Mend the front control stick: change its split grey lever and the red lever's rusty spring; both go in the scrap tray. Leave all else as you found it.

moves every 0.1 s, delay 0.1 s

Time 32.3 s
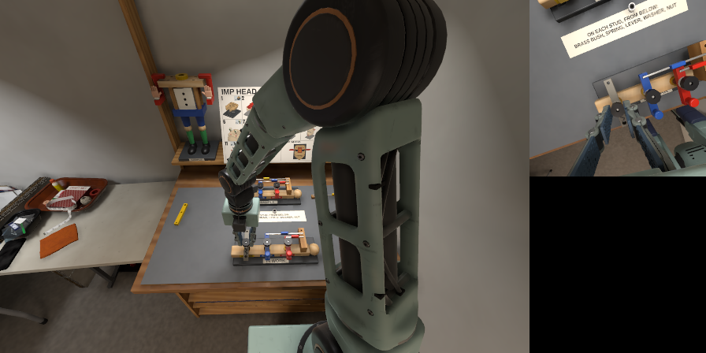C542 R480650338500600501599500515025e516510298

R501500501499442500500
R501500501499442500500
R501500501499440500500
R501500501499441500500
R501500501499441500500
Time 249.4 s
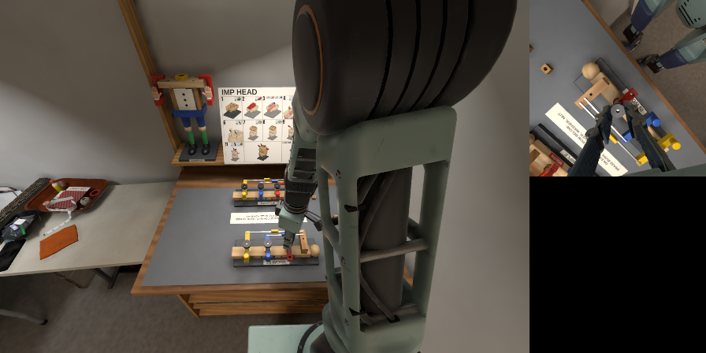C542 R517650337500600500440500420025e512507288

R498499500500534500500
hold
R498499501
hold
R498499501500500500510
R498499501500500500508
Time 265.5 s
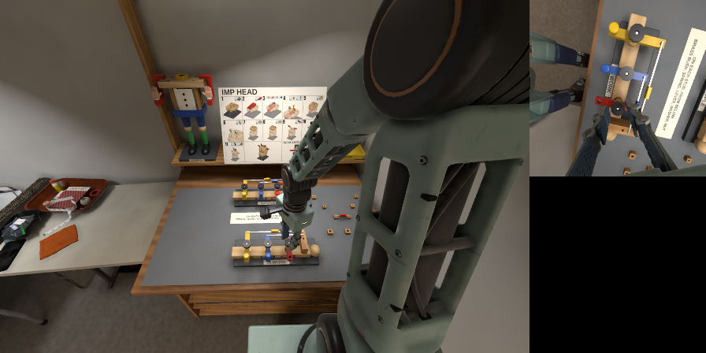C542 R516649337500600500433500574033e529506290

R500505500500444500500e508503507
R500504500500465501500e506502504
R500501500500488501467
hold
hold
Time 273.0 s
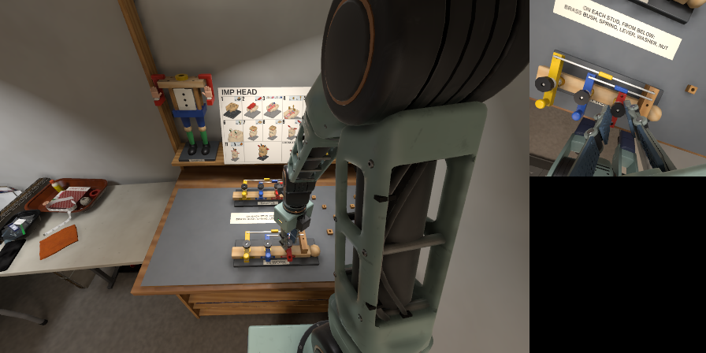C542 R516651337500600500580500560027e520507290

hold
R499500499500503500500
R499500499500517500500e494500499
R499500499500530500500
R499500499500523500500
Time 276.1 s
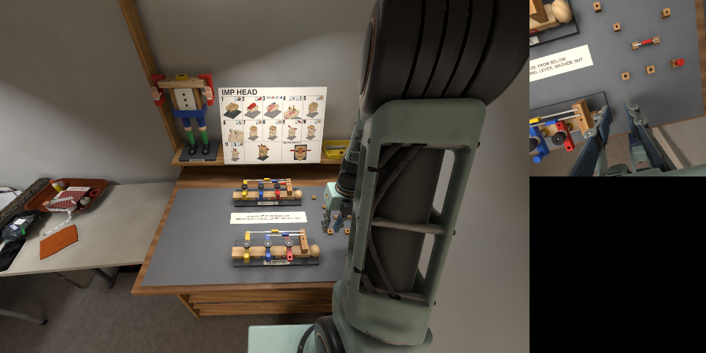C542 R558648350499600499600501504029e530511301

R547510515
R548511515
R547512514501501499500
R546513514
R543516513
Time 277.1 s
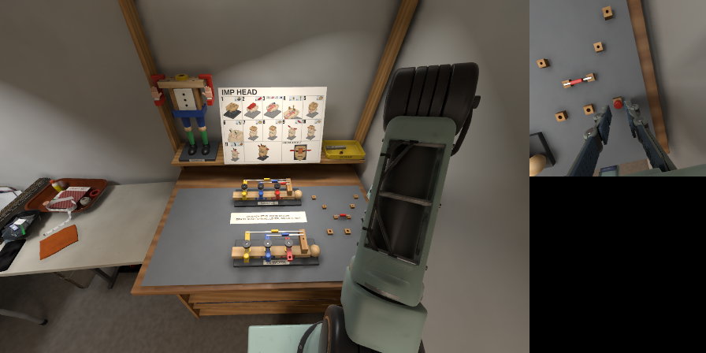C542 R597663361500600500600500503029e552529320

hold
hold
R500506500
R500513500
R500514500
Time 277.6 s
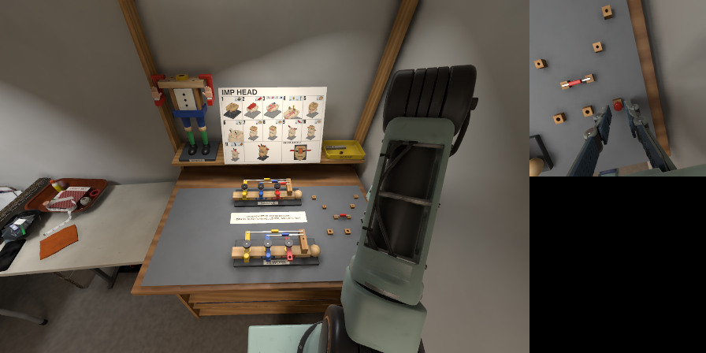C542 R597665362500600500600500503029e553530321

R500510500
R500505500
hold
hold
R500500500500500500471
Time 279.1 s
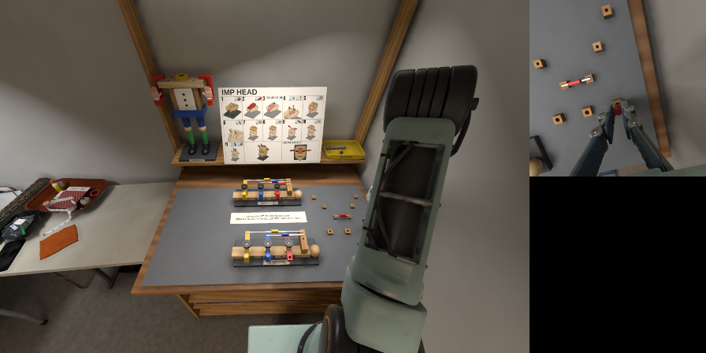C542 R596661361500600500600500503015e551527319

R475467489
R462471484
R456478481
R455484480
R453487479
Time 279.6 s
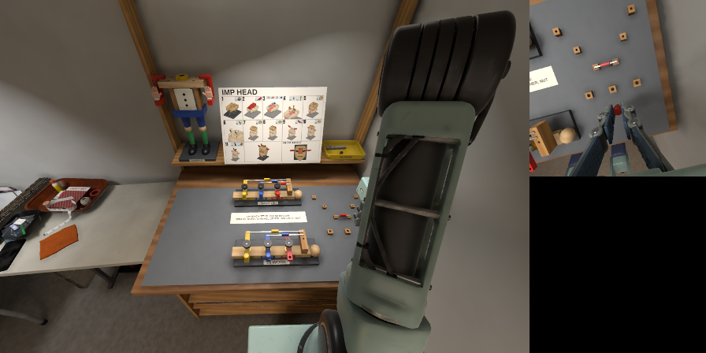C542 R576646353501600501600499503015e537513304

R453489479
R453491479
R452492479
R451492479
R452493479
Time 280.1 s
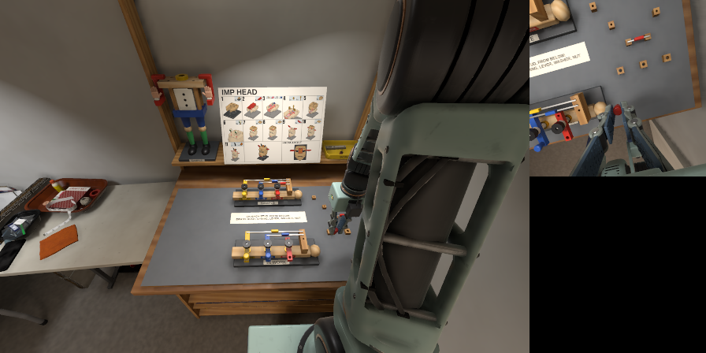C542 R550641341501600501600499503015e528505287

R453495479
R453496480
R452499479
R454502480
R464508484
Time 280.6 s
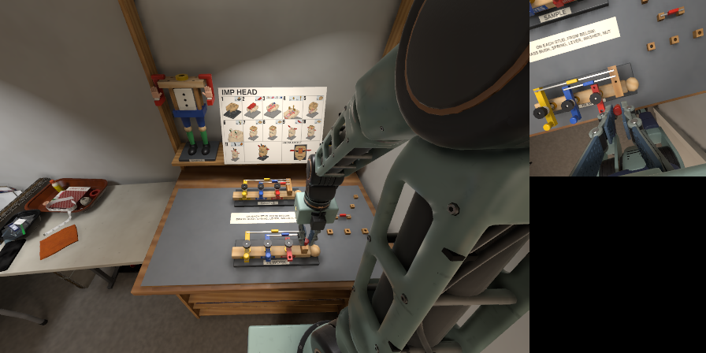C542 R524640330501600501600499503015e526502274

R475514489499500501500
R488518495
R497518499
R501511500
hold
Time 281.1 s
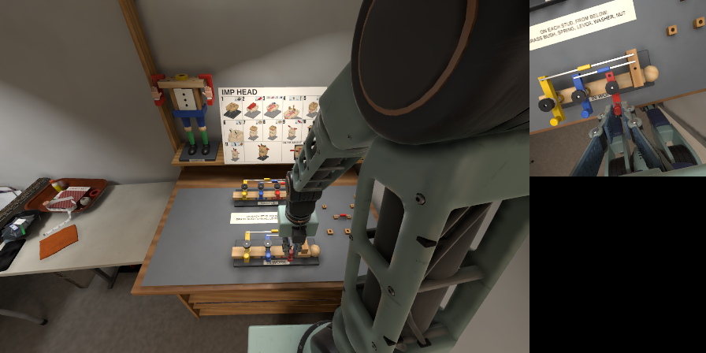C542 R517648327500600500600500503015e521503280

hold
R499502501
R499504502
R500506501
R500507500
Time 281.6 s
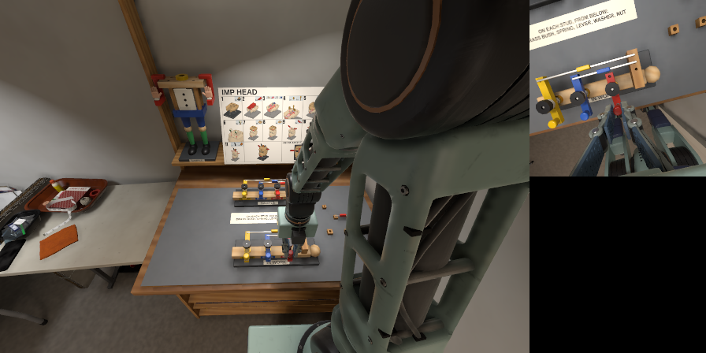C542 R517649328500600500600500503015e521504282

R500508500
R500507500
hold
hold
hold
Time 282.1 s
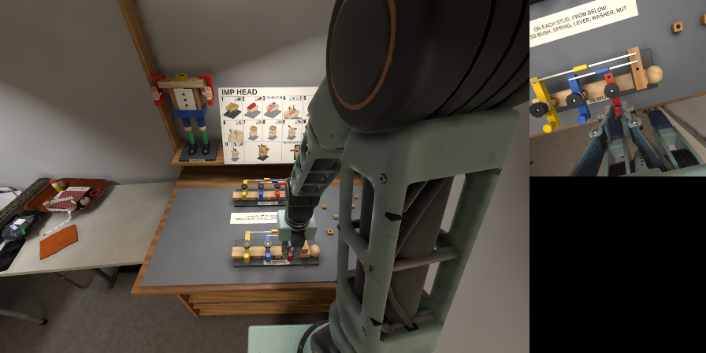C542 R517652328500600500600500503015e519505285

R500500500500500500513
hold
hold
hold
R500496500
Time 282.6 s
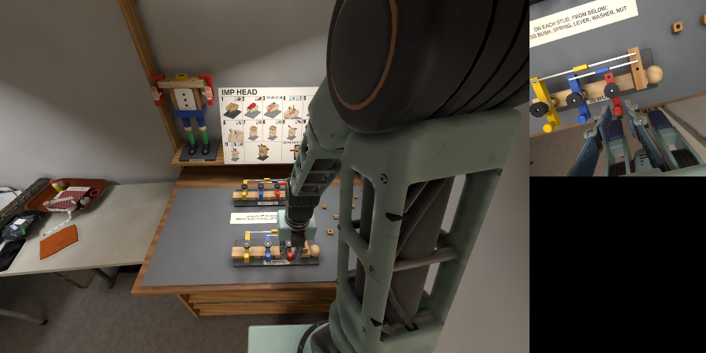C542 R517652327500600500600500503028e519505285

R500488500
R503482503500503500500
R509482507500507500500
R519487516500513500500
R529493525500521500500
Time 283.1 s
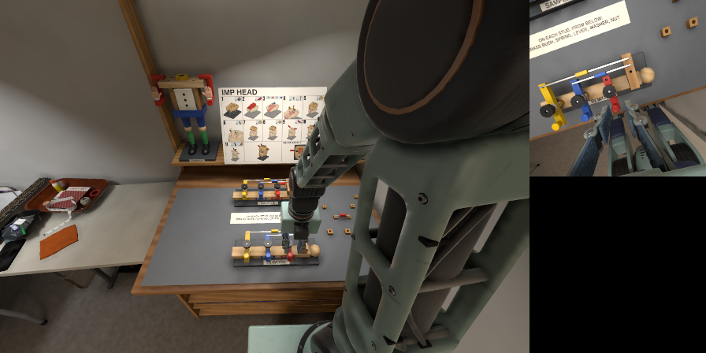C542 R521644331500600500600500492028e523503279

R536499530499526499491
R538504532500528499500
R539507533500529500500e496512533
R539508532500528500500e497514534
R539508532501528499500e500516535
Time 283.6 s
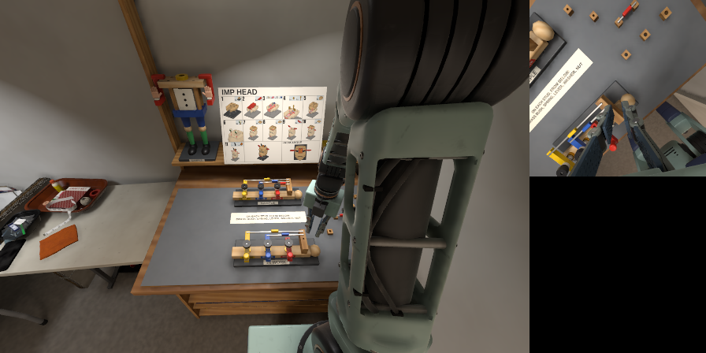C542 R542646348499600499582500443019e522509296

R538509531501528499500
R538510532501528499500
R538511532500527499500
R538512532500527499500
R538514532501528500500
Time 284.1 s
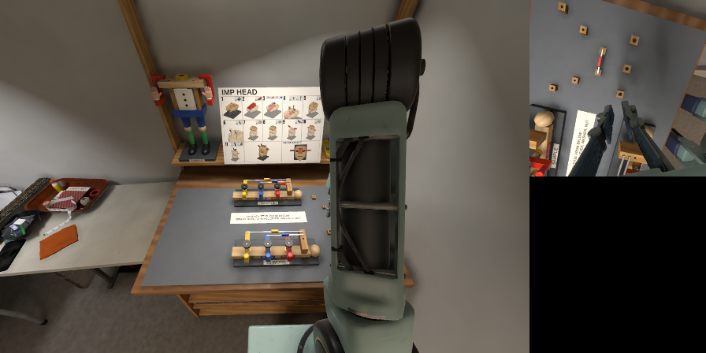C542 R563652365500600499542499409019e525521315

R537516530501526500500
R533518526501523499500
R525518521501519499500
R515517513501512499500
R507511506501505499500
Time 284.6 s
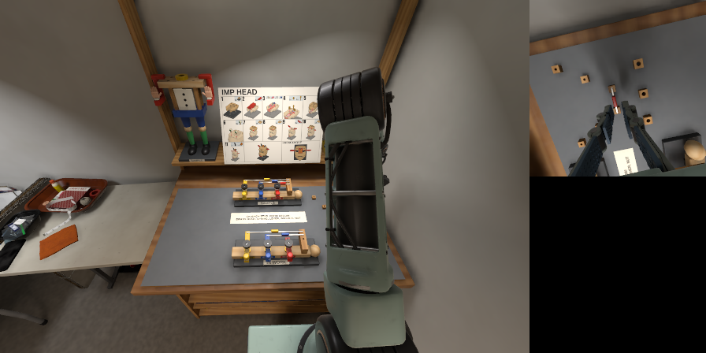C542 R579661378500600499504499400019e531535330

R502505502
hold
hold
R499499500
hold
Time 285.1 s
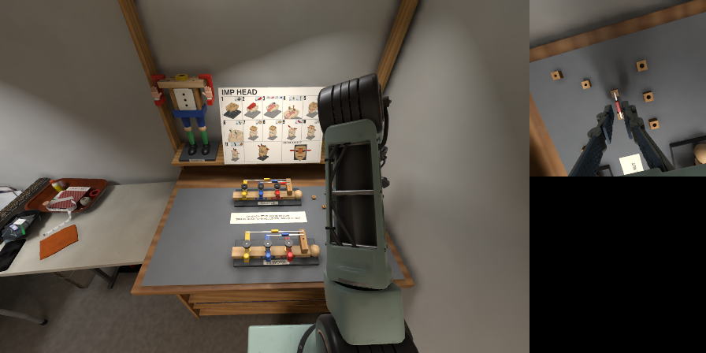C542 R579663378500600500503500400019e532536330

hold
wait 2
R500507500
R500513500500501500500
R500514500
R500510500
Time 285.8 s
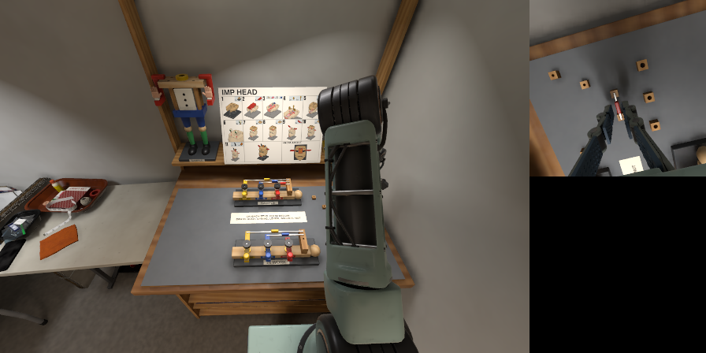C542 R579666378500600500502500400019e532538332

R500506500
hold
hold
R500499500500500500481
hold
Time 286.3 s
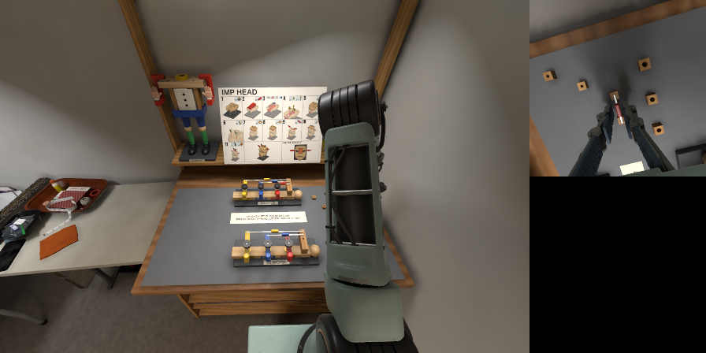C542 R579668379500600500502500400018e533539333

hold
hold
hold
hold
R500499500
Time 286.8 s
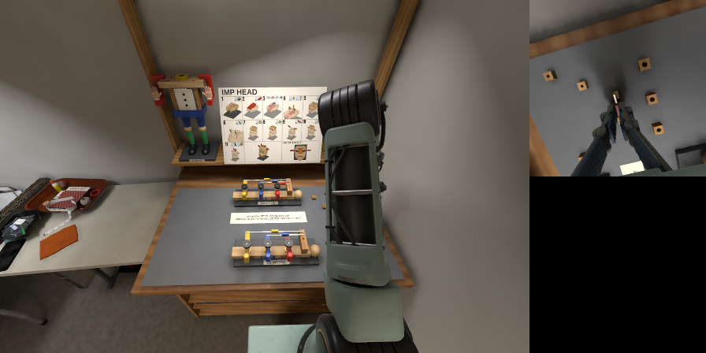C542 R579668379500600500502500400007e533539333

R500491500
R499482499
R496475496
R490472493
R477472486
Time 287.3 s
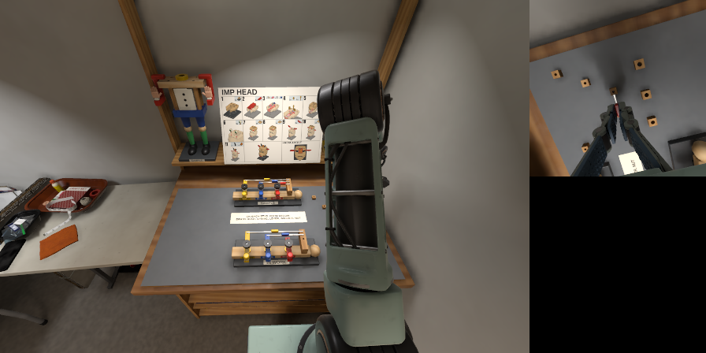C542 R577658377500600500502500400007e530532327

R466475479
R459479475
R458483473
R458485473
R457486472
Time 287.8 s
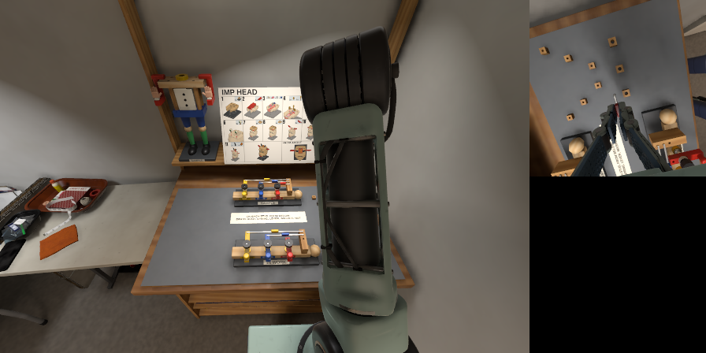C542 R556647364501600501502501400007e518517310

R456488472
R457490473e485484466
R457492473e488486467
R457494473e492488469
R462501476e494492477
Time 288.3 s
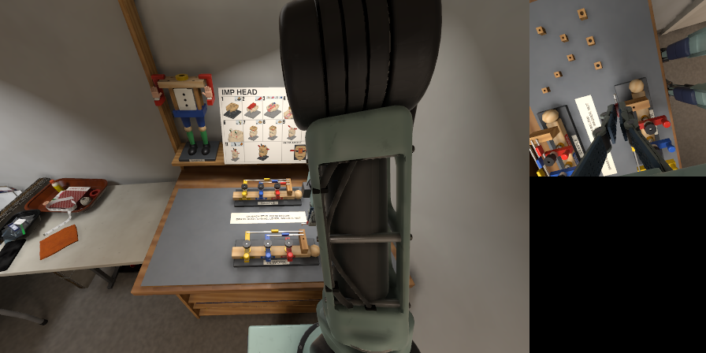C542 R532642349501600501502501400007e511508291

R471508481
R484514490499499501500
R494516497
R499511500
hold
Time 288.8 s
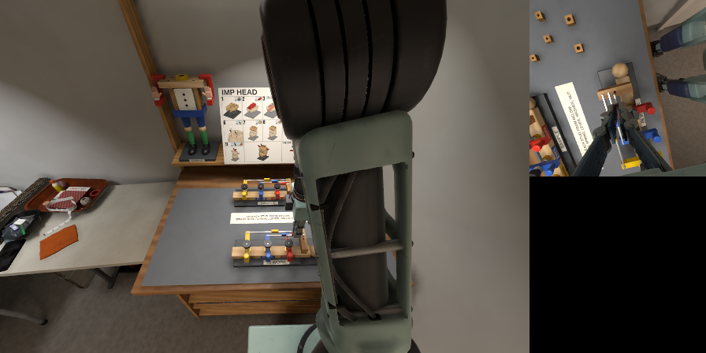C542 R524648344500600500503500400007e508509291

hold
hold
R501502499
R502503498
R501503499500501500500
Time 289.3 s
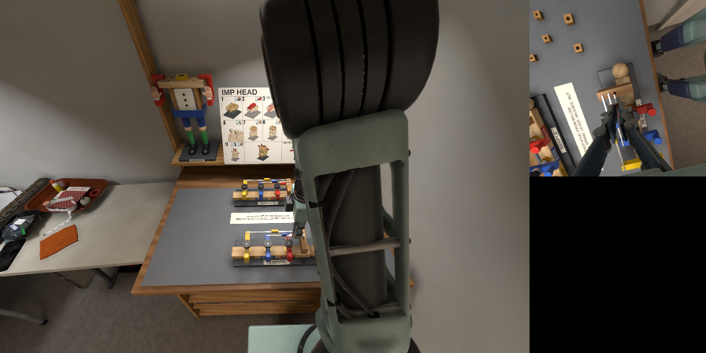C542 R524648343500600500503500400007e508509291

R500503500
R500505500
R500507500
R500507500
R500506500
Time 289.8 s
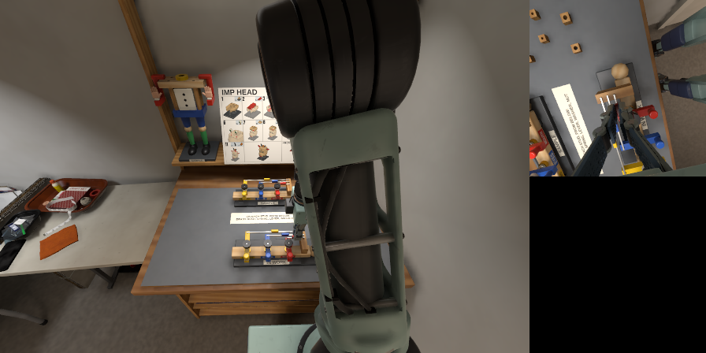C542 R524651343500600500502500400007e507510294

hold
hold
hold
R500500500500500500512
hold
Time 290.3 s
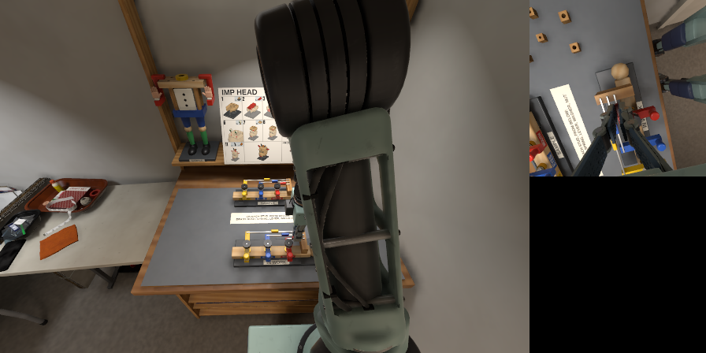C542 R524652343500600500502500400009e507511294

hold
hold
R500496500
R500489500
R500481500500500500540
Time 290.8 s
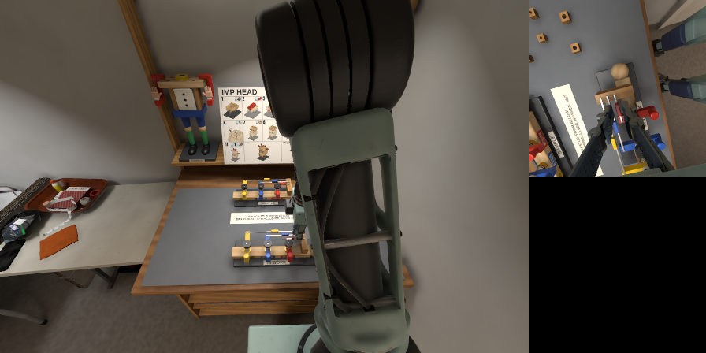C542 R524650343500600500502500400019e508510292

R500475499500500500540
R500467498500500500540
R500461497500500500540
R500459494499500500540
R500461491499500499540
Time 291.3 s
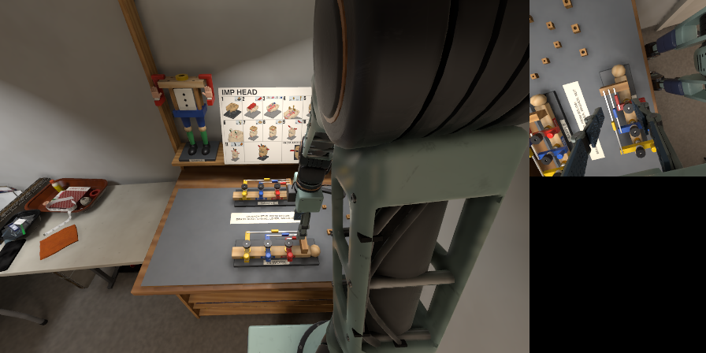C542 R524631342499600500502500400073e518503276

R501468490499500499540
R501479491500500500540
R501489495500500500537
R500496498
hold
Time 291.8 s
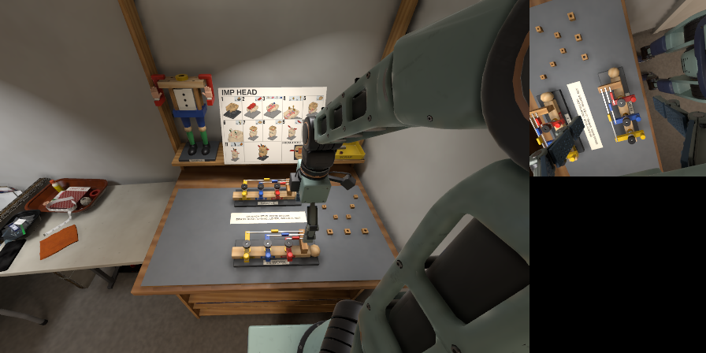C542 R524621338500600501502501400138e531501266

hold
hold
hold
hold
hold
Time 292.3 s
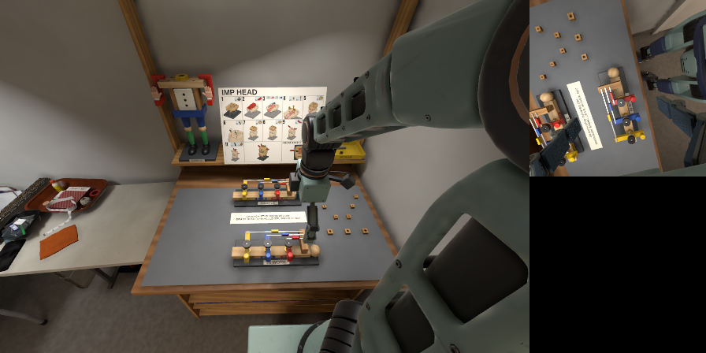C542 R524621338500600500502500400138e530501266

hold
hold
hold
hold
hold
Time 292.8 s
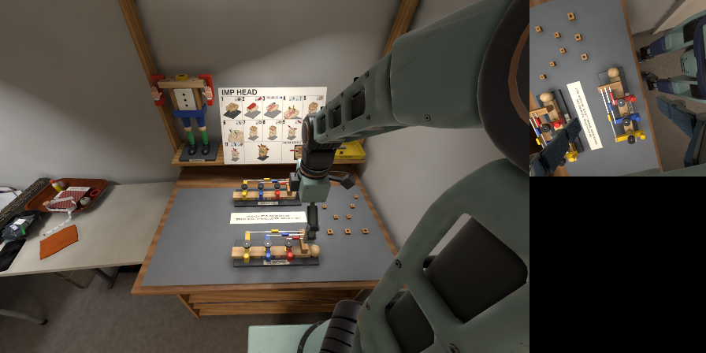C542 R524621338500600500502500400138e530501266

done
